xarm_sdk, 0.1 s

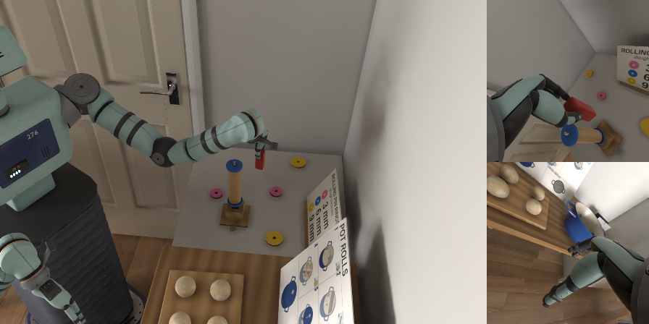R 427 -190 241, 0 0 -100, 100 0 0, 81, tips 13 -10 103, 18 89 104, 3 90 105. L 533 471 341, 0 0 -100, 32 -95 0, 12, tips 13 -22 105, 13 -56 105, 5 -38 53. Base. Camera 1090 -381 1262, -43 59 -69, 81 59 0
right.set_servo_cartesian([426.7, -190.1, 241.5, -179.9, 0.0, 90.0])
right.set_gripper_position(850)
right.move_thumb(12.6, -10.3, 103.3)
right.move_index(17.8, 89.0, 104.3)
right.move_middle(3.4, 89.6, 105.3)
left.set_servo_cartesian([532.8, 470.9, 341.4, 179.7, 0.0, 18.6])
left.set_gripper_position(123)
left.move_thumb(13.1, -22.4, 104.5)
left.move_index(13.5, -55.6, 105.2)
left.move_middle(5.3, -37.8, 52.8)
base.move(0.0, 0.0, 0.0)

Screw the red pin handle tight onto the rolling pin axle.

right.set_servo_cartesian([426.5, -190.1, 241.6, -179.8, 0.0, 90.0])
left.set_servo_cartesian([516.0, 466.9, 347.2, 180.2, 0.1, 27.5])
left.set_gripper_position(0)
left.move_thumb(13.8, -35.8, 100.2)
left.move_index(15.1, -42.4, 101.1)
left.move_middle(5.3, -37.8, 52.7)
